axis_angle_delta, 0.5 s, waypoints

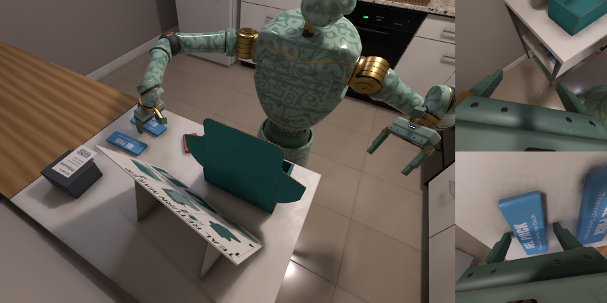R 557 -462 816, -4 -35 -93, 100 -8 -1, 86. L 410 372 940, 64 -26 -72, -65 -69 -32, 110. Base. Camera 1014 156 1469, -57 -31 -76, -49 87 1

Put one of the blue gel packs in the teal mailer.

right position: 0.0 0.0 0.0; rotation: 0.38 -0.73 0.57 0.2; gripper: 2.9
left position: 0.0 0.0 0.0
base: 0.0 0.0 0.0
